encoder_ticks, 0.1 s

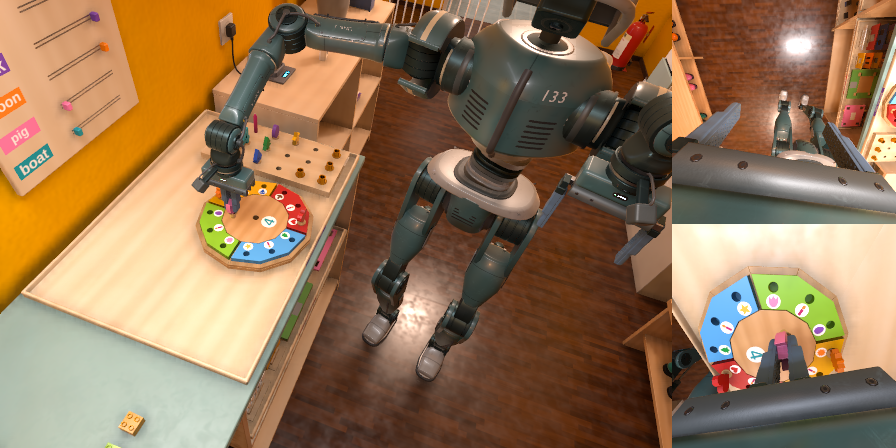R joints 93 71 -119 84 -86 65 -2, 438 -478 124, -1 0 -100, 25 -97 0, 11. L joints 120 52 -90 116 -62 103 -113, 358 201 437, 0 0 -100, 0 -100 0, 110. Torso joints 488. Base. Camera 950 80 911, -59 -31 -75, -55 83 10
3108,2851,696,3005,1067,2786,2024,11,3417,2641,1028,3366,1340,3222,763,110,488,0,0,2048

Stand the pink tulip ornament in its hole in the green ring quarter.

3082,2756,712,2895,1113,2785,2001,0,3418,2640,1028,3364,1342,3223,763,110,488,0,0,2048
